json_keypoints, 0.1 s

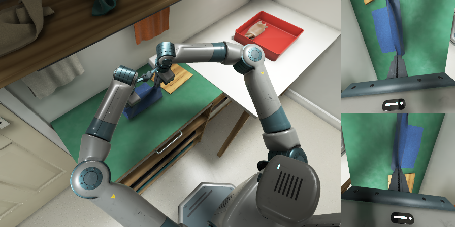R 725 -117 158, 30 -1 -95, 95 -1 30, 2. L 726 70 157, 29 0 -96, -96 1 -29, 3. Base. Camera 211 260 903, 38 -35 -85, -67 -74 0
{"right": {"points": [688.7, -116.5, 272.0, 714.0, -117.1, 154.2, 735.3, -117.2, 160.9]}, "left": {"points": [690.4, 70.2, 271.6, 714.8, 70.5, 153.6, 736.4, 70.3, 160.2]}, "base": [0.0, 0.0, 0.000]}

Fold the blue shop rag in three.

{"right": {"points": [714.7, -118.3, 274.7, 751.2, -119.0, 159.9, 770.8, -119.1, 168.0]}, "left": {"points": [716.5, 69.1, 274.1, 751.1, 69.5, 158.6, 773.7, 69.3, 167.9]}, "base": [0.1, 0.1, 0.000]}
